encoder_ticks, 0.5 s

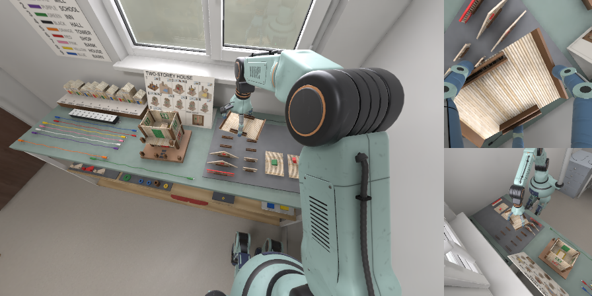R joints -24 35 73 -2 61 8, 536 254 959, 2 5 -100, 96 29 3, 131, tips 0 -78 147, 55 32 149, -68 39 147. Torso joints 244. Base. Camera 43 225 1478, 53 11 -84, 21 -98 0
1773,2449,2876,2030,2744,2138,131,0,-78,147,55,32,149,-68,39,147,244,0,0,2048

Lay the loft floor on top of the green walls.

1663,2486,2789,2021,2806,2043,116,0,-71,149,55,32,150,-60,31,150,244,0,0,2048
